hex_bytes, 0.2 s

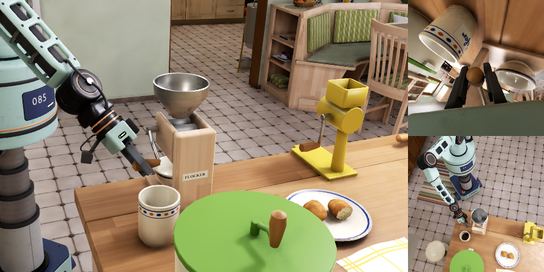R -85 511 845, 67 71 -21, -34 56 76, 26. Camera 609, 3 44 90, 100 -6 0

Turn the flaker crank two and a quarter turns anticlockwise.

77270871D800800800C02
